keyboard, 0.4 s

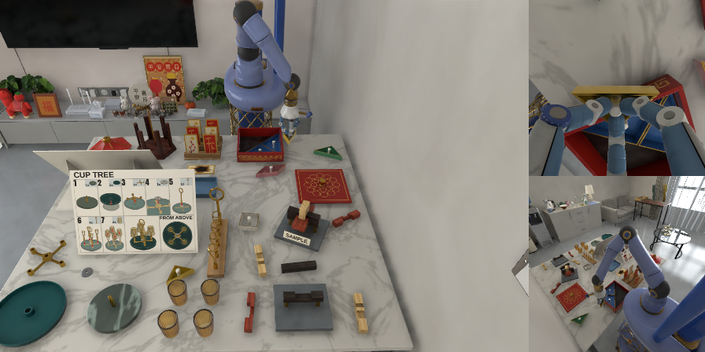R 122 918 1411, 1 100 -1, -81 0 -58, 9, tips 0 -15 146, 10 6 146, -9 5 146. Base. Camera 1027, 0 64 77, 100 0 0

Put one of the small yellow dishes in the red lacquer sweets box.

> a35 s4 e25 x9
